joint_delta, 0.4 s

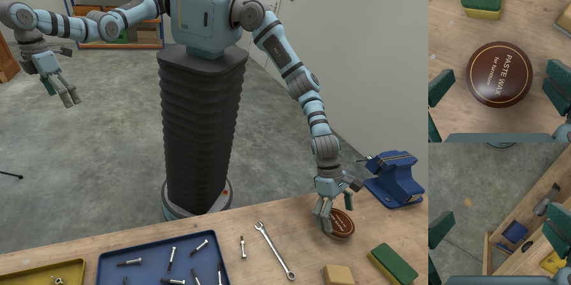R joints 72 0 38 7 -114 9, 544 -187 236, -8 11 -99, 11 99 10, 120. L joints 7 53 55 29 -49 -133, 338 690 39, 26 51 -82, 89 -45 0, 120. Torso joints 488. Camera 867 504 606, -70 -34 -63, -49 87 8

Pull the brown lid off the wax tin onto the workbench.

R501502491521502518500 L512487476486517493500
